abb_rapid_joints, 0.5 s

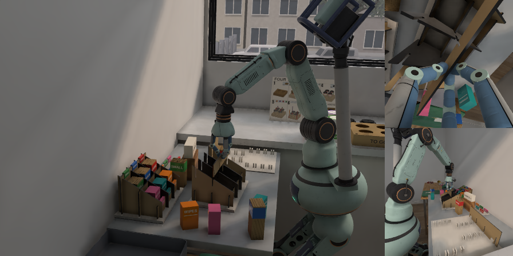R joints -26 11 104 -5 57 -137, 398 189 176, -1 -1 -100, -97 26 0, 0, tips 0 -10 146, 5 4 146, -5 4 145. Torso joints 252. Base. Camera 451 1712 750, 4 -96 -29, -100 -5 1
MoveAbsJ [-25.9,11.5,103.7,-5.3,57.5,-136.5], vmax, fine, tool0;
g_MoveTo 0.0;
Set_thumb [0.0,-9.7,146.1];
Set_index [4.7,4.2,145.9];
Set_middle [-5.4,4.3,145.0];
Set_torso [252.2];
Set_base [0.0,0.0,0.0];

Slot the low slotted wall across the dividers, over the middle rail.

MoveAbsJ [-25.6,13.6,106.4,-6.2,51.8,-135.4], vmax, fine, tool0;
g_MoveTo 22.9;
Set_thumb [0.0,13.6,131.4];
Set_index [-21.0,-12.0,123.1];
Set_middle [18.6,-10.8,123.9];
